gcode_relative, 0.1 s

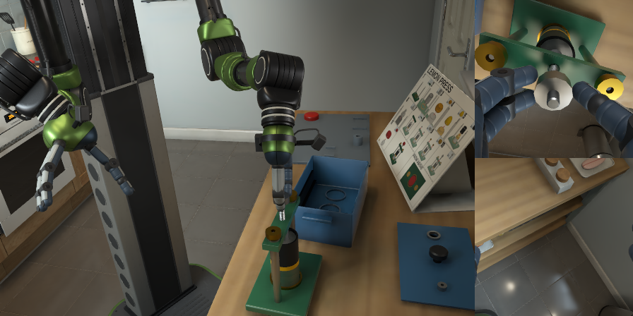R 455 -357 333, 67 -24 -71, 1 -95 32, 126, tips 0 -75 146, 12 74 147, -12 74 147. L 616 -56 235, 0 0 -100, 60 -80 0, 30, tips 0 25 146, 12 -22 146, -12 -22 147. Base. Camera 1102 -579 707, -67 58 -47, 69 72 -9

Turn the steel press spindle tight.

T2 G91 G1 X-1.0 Y-0.8 Z-0.2 A-0.1 B0.0 C-11.3 S0.6
T2 M100 (thumb) 0.0 -11.7 -5.4
T2 M100 (index) 0.0 9.0 -3.7
T2 M100 (middle) 0.0 8.9 -3.6
